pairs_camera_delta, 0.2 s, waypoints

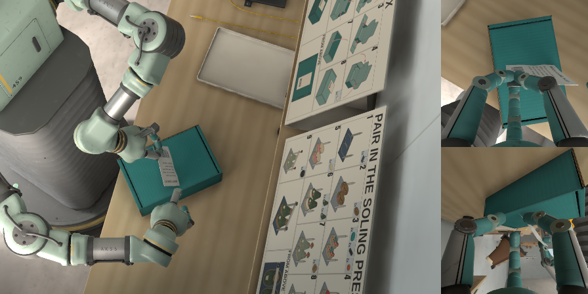R -114 148 1501, 11 -32 94, -75 -65 -14, 31, tips 0 -24 147, 20 12 147, -20 12 147. L -169 5 1530, 53 13 84, 65 58 -50, 0, tips 0 6 146, 7 -4 146, -8 -5 147. Base. Camera 1593, 4 -35 -94

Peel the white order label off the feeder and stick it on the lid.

R: position x=+0 y=+0 z=+0 rotation rx=-0.2 ry=+0.0 rz=+0.0 grip=+1 thumb thumb_x=+0 thumb_y=+0 thumb_z=+0 index index_x=+0 index_y=+0 index_z=+0 middle middle_x=+0 middle_y=+0 middle_z=+0 | L: position x=+1 y=-2 z=+1 thumb thumb_x=+0 thumb_y=-5 thumb_z=-3 index index_x=-5 index_y=+3 index_z=-3 middle middle_x=+6 middle_y=+4 middle_z=-4 | base forward=+0 left=+0 turn_left=+0.0
